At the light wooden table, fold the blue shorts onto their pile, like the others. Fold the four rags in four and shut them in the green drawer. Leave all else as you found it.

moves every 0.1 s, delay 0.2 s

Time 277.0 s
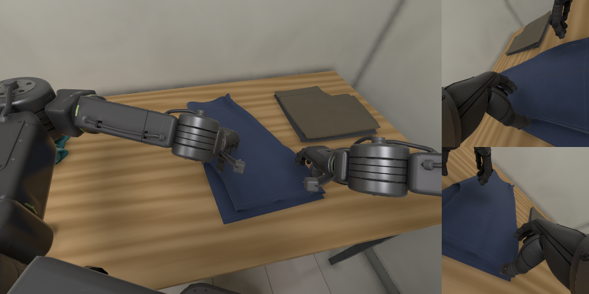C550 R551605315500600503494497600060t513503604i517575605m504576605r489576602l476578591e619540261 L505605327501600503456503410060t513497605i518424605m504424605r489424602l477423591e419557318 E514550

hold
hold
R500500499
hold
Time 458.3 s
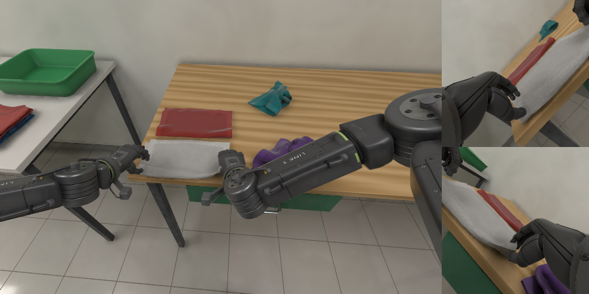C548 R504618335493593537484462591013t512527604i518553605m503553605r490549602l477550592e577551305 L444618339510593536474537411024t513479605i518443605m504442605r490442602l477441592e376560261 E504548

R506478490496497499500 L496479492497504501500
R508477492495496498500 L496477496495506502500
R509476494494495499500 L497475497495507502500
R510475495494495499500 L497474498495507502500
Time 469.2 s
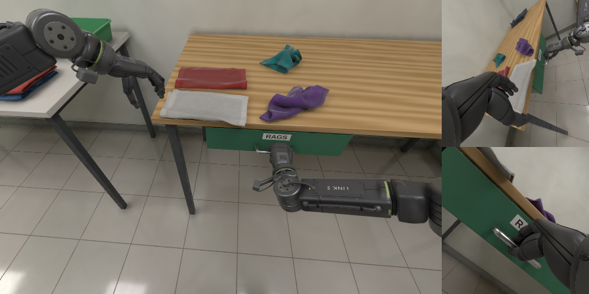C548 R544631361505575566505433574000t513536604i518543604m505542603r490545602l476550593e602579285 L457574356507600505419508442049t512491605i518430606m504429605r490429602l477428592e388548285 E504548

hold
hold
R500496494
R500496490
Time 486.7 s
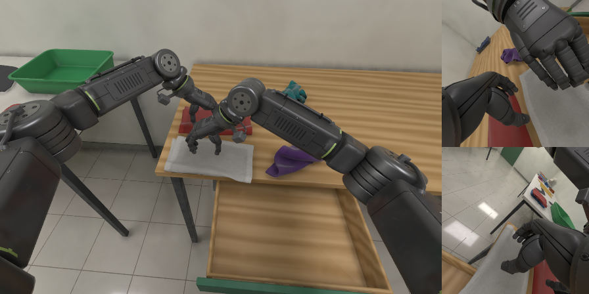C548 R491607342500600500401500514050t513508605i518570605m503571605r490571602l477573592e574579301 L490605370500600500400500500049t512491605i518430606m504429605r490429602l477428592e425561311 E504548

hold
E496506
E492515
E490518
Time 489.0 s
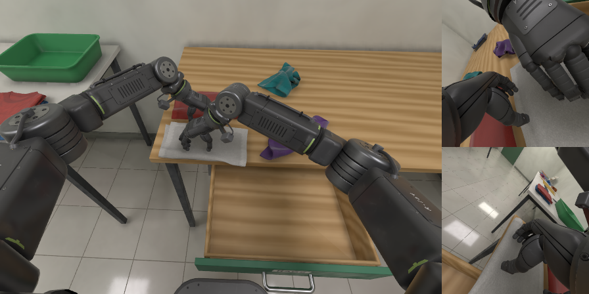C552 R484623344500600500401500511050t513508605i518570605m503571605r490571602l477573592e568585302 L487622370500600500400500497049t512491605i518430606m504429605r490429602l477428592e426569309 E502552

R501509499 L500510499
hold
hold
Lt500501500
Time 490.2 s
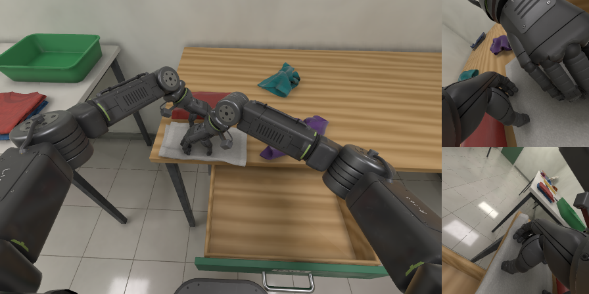C552 R484627344500600500401500511050t513508604i518570605m503571606r490571602l477573592e568587301 L487627370500600500400500497050t513492604i518430605m503430606r490429602l477428592e427572309 E502552

L500502499
R501502499i500501501 L500503499i500498499
R501503499 Lt500501501
Rt500500501 Lm500499500
hold
Rm500500499 Li500498501
hold
Ri501501499
Rt500504500i500498499m500495500r500495500l500497500 Lt500496500i500505500m500505500r500505500l500504500
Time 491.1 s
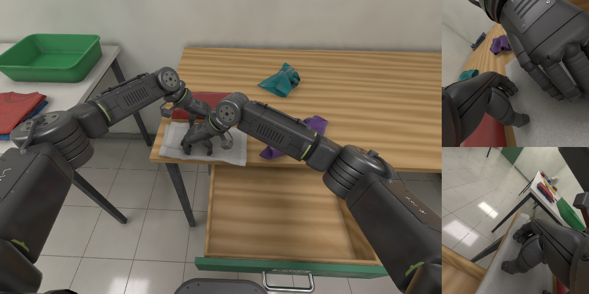C552 R484627345499600500401499511050t513508605i517570606m503571605r490571602l477573592e568587301 L487627370500600500400500497050t513492605i518430605m503430605r490429602l477428592e427572309 E502552

Ri500497500
Ri500495500r500495500l499497499 Lm500505500r500505500
Rt500505500i500495500m500496501r500495500l499497499 Lt500495500i500505500m500505500r500505500l500503500
Ri500495500m500496501r500495500l500496500 Li500505500m500505500r500505500l500503500
Ri500495500m500495500r500495500l500494500 Lt500495500i500505500m500505500r500505500l500503500
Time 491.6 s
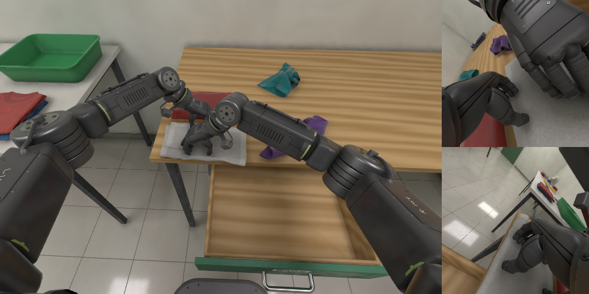C552 R484627345500600500401500511045t512509605i517567605m503567605r490566602l477569592e568587301 L487627370500600500400500497045t513491605i518433605m503434605r490435602l477432592e427572309 E502552

Rt500505500i500495500m500495500r500495500l500494500 Lt500495500i500505500m500505500r500506500l500503500
Rt500505500i500495500m500495500r500494500l500495500 Lt500495500i500505500m500505500r500506500l500503500
Rt500505500i500495500m500495500r500494500l500495500 Lt500495500i500505500m500505500r500506500l500503500
Rt500505500i501495500m500495500r500494500l500495500 Lt499494500i500505500m500505500r500506500l500504500
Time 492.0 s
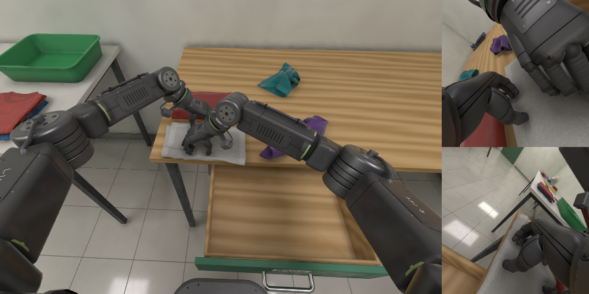C552 R484627345500600500401500511038t512512605i517563605m503562605r490560602l477562592e568587301 L487627370500600500400500497037t513488605i518438605m503439605r490441603l477436592e427572309 E502552

Rt500506500i501495500m500495500r500494500l500495500 Li500505500m500505500r500506500
Rt500506500i500495500m500495500r500494500l500495500 Lt499494500i500505500m500505500r500506500l500504500
Rt500507500i500495500m500495500r500494500l500495500 Lt500493500i500505500m500505500r500506500l500505500
Rt500507500i500494500m500495500r500494500l500495500 Lt499493500i500505500m500505500r500506500
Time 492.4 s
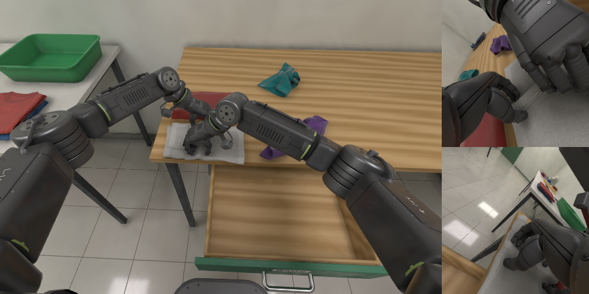C552 R484627345500600500401500511029t512515605i518558605m503557605r490553603l477557592e568587301 L487627370500600500400500497028t513484605i518443605m503444605r490449603l477440592e427572309 E502552

Rt501508500i500494500m500495500r500494499l500495500 Lt499492499i500505500m500505500r500506499l500506500
Rt501509500i500494500m500495500r500494499l500495500 Lt499492499i500506500m500505500r500506499l500506500
Rt501510499i500493500m500494500r500494499l500495500 Lt499492499i500506500m500506500r500506500l500506500
Rt501510499i500493500m500494500r500495500l500495500 Li500507500m500506500r500505500l500506500
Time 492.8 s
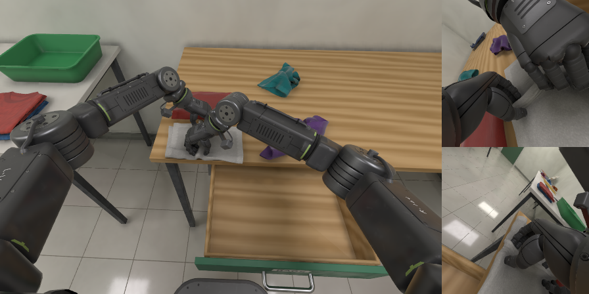C552 R484627345500600500401500511020t512520605i517552606m503552606r490546603l477550592e568587301 L487627370500600500400500497018t513479605i517448606m503449606r489456602l477446592e427572309 E502552

Rt501505499i500493500m500494500r500494500l500495500 Lt499498499i500508499m500506499l500506500
Ri500492498m500493499l500495500 Li500509498m500507499l500506500
Ri500491498m500493499l500495500 Li500504499m500507499l501506499
Rm500493499 Ll501506499
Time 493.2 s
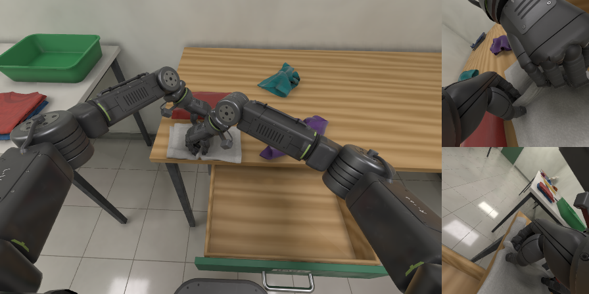C552 R484627345500600500401500511011t512523606i517546607m503547606r489541603l477544592e568587301 L487627370500600500400500497012t514478605i518453606m503455606r489461602l476453592e427572309 E502552

Ri500498500m500493499 Lt500490498i500506498m500502498
R501503499t502520495i499492497m501495497 Lt501474492i499514494m501506496l500502500
Rt504535485i498483492m501491494 Lt504461482i498522490m501510494
Rt507547474i497476487m502487492 Lt505458477i497524487m501512493
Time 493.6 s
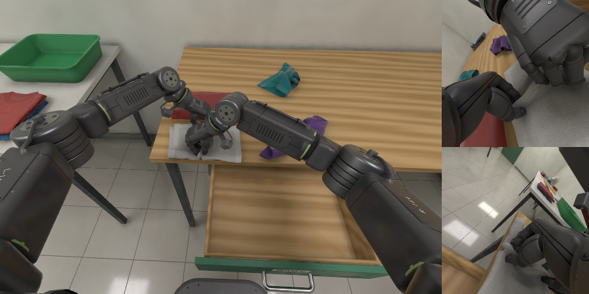C552 R484627345500600500401499511008t512522605i518543606m502543607r489540603l477540592e568587301 L487627370500600500400500497009t514478605i518455606m503458606r489461602l477460591e427572309 E502552

Li496524487
Lt505460477i497525487m501514493
Rt507545474i497476486m502486492 Lt505460477i497526486
Rm502485492 Lt505459477m502515493
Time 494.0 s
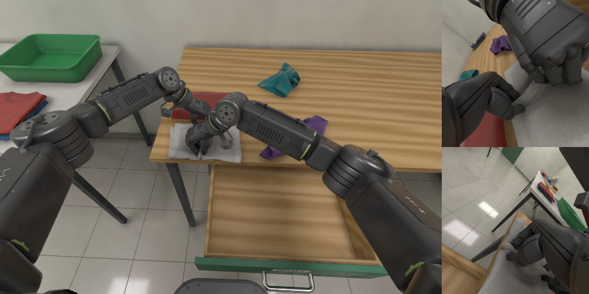C552 R484627345500600500401500511004t511525605i518542605m502543606r489540603l477540592e568587301 L487627370500600500400500497005t514474604i518456606m503457606r489461602l477460592e427572309 E502552

Lt505458476i496526485m502515492
Rt507544474r502493496 Lm502515492
Li496527485
hold
Lm502515491
R500499499 L499501500t505457475
R500495499 L499496500e500494502
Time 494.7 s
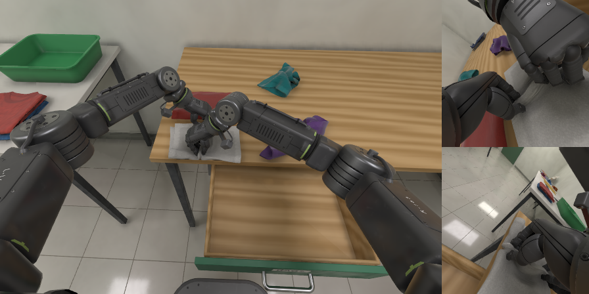C552 R484627345500600501401500511004t512526605i518543606m504543606r489539602l477540592e568587301 L487626370500600500400500497004t514475604i518457606m503459606r489462602l477460592e427572309 E502552

R500489499 L499490499
R500483498 L499484499
R501478498 L499479498
R501476498 L500475499
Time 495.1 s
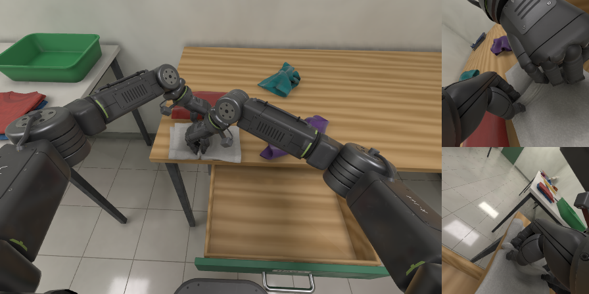C552 R484623344500600500401500510004t512526605i518543606m504543606r490538602l477540592e568586301 L487624370500600500400500497003t514474604i518457606m504459607r489462602l477460592e426569309 E502552

R501474498 L500473499
R501473498 L500473499
R502473497e503484506 L500472498
R502472496e503485505 L501471497
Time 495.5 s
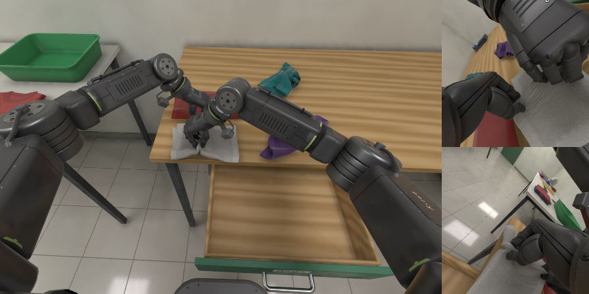C552 R485615344500600500401500511004t512526605i518543606m504543606r490538602l477540592e569582303 L487615370500600500400500497003t514474604i518457606m504459607r489462602l477460592e424565309 E502552

R503472496e505481506 L502470497
R504472495e506480506 L503471496
R504473494e507479506 L503472496
R504474494e507479505 L503473495
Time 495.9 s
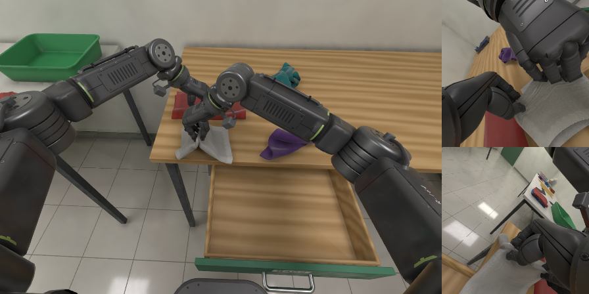C552 R485606343500600500401500511004t512526605i518543606m504543606r490538602l477540592e571576305 L487606369500600500400500497003t514474604i518457606m504459607r489462602l477460592e422561309 E502552

R504476493e508478504 L502475495
R504478494e507480503 L502477495
R504481493e506485502 L502480495
R504484494 L502482496
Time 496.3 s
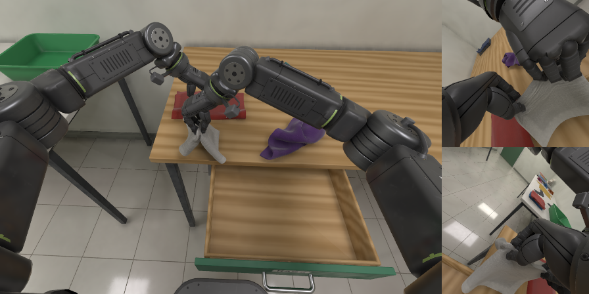C552 R487597341500600500401500511004t512526605i518543606m504543606r490539602l477540592e574568306 L488597367500600500400500497003t514474604i518457606m504459607r489462602l477460592e421557309 E502552

R503489495 L501488497
L501493498
hold
hold
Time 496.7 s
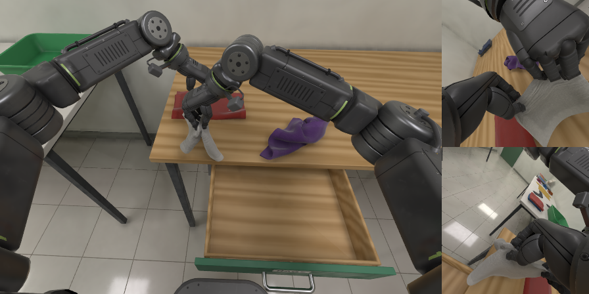C552 R487592340500600500401500510004t512526605i518543606m504543606r490539602l477540592e575565307 L488593366500600500400500497003t514474604i518457606m504459607r489462602l477460592e421555309 E502552

hold
hold
hold
hold
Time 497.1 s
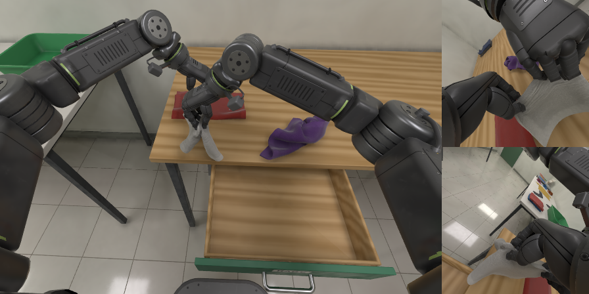C552 R487592340500600500401500510004t512526605i518543606m504543606r490539602l477540592e575565307 L489593366500600500400500497003t514474604i518457606m504459607r489462602l477460592e421555309 E502552

hold
hold
hold
hold
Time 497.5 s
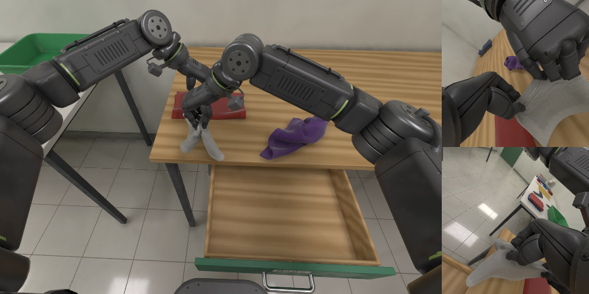C552 R487592340500600500401500510004t512526605i518543606m504543606r490539602l477540592e575565307 L489593366500600500400500497003t514473604i519457606m504459607r489462602l477460592e421555309 E502552

hold
hold
hold
hold
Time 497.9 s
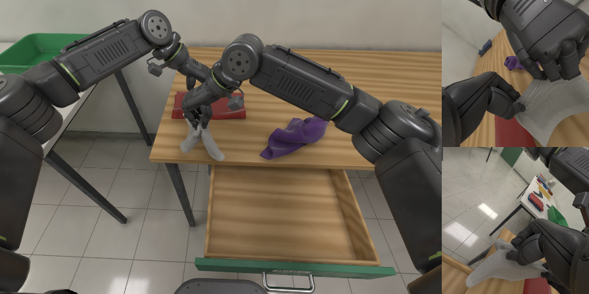C552 R487592340500600500401500510004t512526605i518543606m504543606r490539602l477540592e575565307 L489593366500600500400500497003t514473604i519457606m504459607r489462602l477460592e421555309 E502552

hold
hold
hold
hold
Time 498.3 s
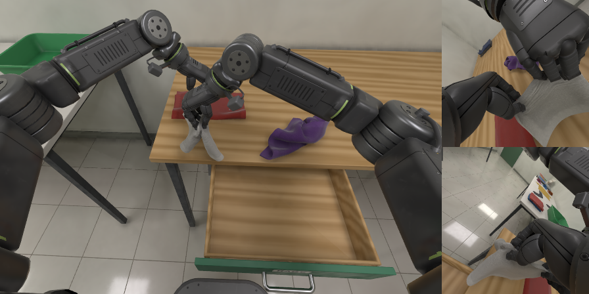C552 R487592340500600500401500510004t512526605i518543606m504543606r490539602l477540592e575565307 L489593366500600500400500497003t514473604i519457606m504459607r489462602l477460592e421555309 E502552

hold
hold
hold
hold
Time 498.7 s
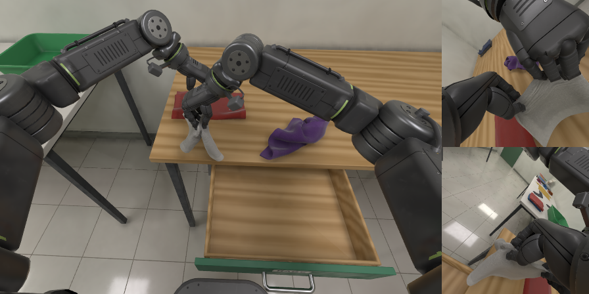C552 R487592340500600500401500510004t512526605i518543606m504543606r490539602l477540592e575565307 L489593366500600500400500497003t514473604i519456606m504459607r489462602l477460592e421555309 E502552

hold
hold
hold
hold
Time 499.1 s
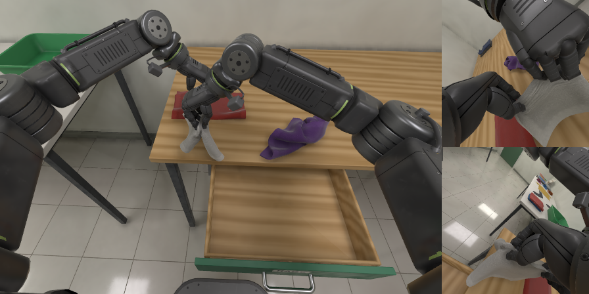C552 R487592340500600500401500510004t512526605i518543606m504543606r490539602l477540592e575565307 L489593366500600500400500497003t514473604i519456606m504459607r489462602l477460592e421555309 E502552

hold
R498500493 L498498494
R496500487 L496499488
R494500480 L493499481
R493500477 L491499478
R492500474 L491499475e478497489
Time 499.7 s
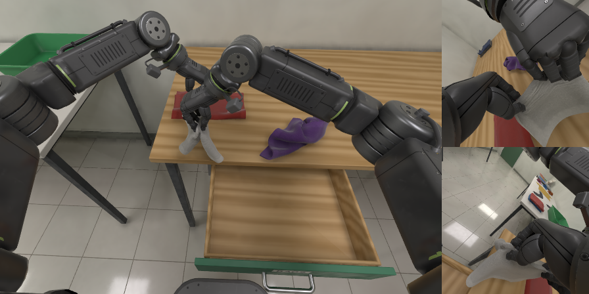C552 R486592337500600500401500510004t512526605i518543606m504543606r490539602l477540592e575566306 L487593363500600500400500497003t514473604i519456606m504459607r489462602l477460592e417555308 E502552

R491501471 L491500473e478498488
R490502469 L491501470e478500487
R490502467 L490502468e477502485
R490503465 L490502466e478501485
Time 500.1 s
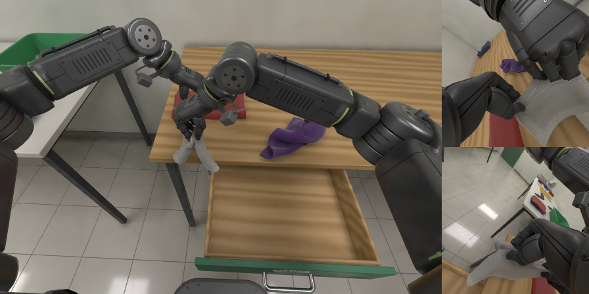C552 R483593328500600500401500511004t512526605i518543606m504543606r490539602l477540592e575566306 L484593354500600500400500497003t514473604i519456606m504459607r489462602l477460592e409555303 E502552

R491504464 L490503465e478501484
R491504462 L491503463e478501483
R492505460 L491504462e477500481
R492506457 L491506459
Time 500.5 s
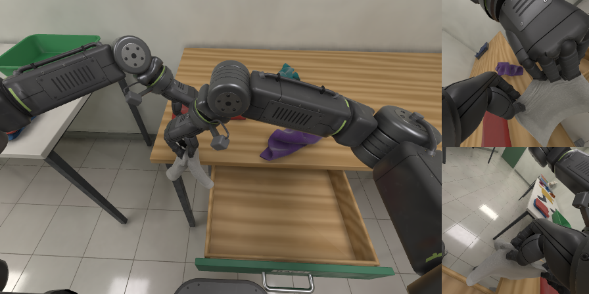C552 R480595316500600500401500511004t512526605i518543606m504543606r490539602l477540592e575568306 L481595342500600501400500497003t514473604i519456606m504459607r489462602l477460592e400556297 E502552

R492508456 L491508457
R493511457 L493510458
R493513461e492501501 L494512461
R496514469e496494502 L496514470
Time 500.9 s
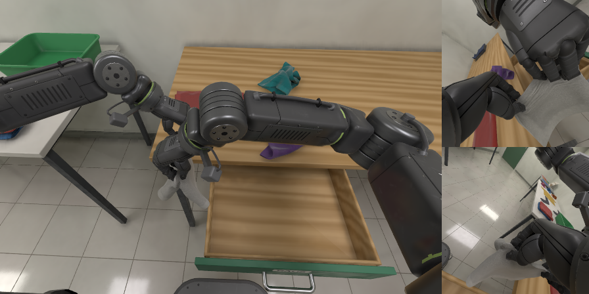C552 R477597302500600500401500511004t512526605i518543606m504543606r490539602l477540592e572569307 L478597328500600501400500497003t514473604i519456606m504459607r489462602l477460592e392555290 E502552

R497516478e497496501 L497515479
R500519487 L499519488
R501522492 L500522493
R502524495 L501525496
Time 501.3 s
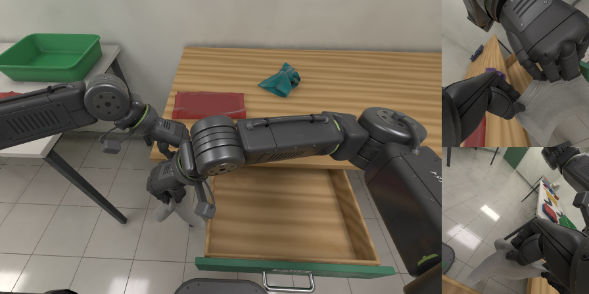C552 R475603294500600500401500511004t512526605i518543606m504543606r490539602l477540592e571570307 L476603320500600500400500497003t514473604i519456606m504459607r489462602l477460592e389557285 E502552

R502525496 L502525497
R502525498 L502524499
R502522498 L503521499
R502515499 L502514499
